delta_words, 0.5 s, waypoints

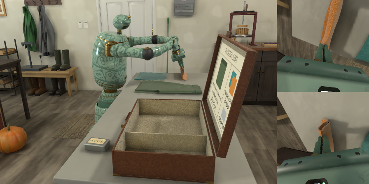R 352 434 1962, 38 93 3, -92 37 13, 4. L 381 433 2149, 34 93 -14, -92 36 14, 4. Base. Camera 546, -1 31 95, 100 4 0

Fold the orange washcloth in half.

R left 35 down 32 away 5 tipnear 1 tipright 5 close 1 L left 36 down 31 away 5 tipnear 1 tipright 5 close 2
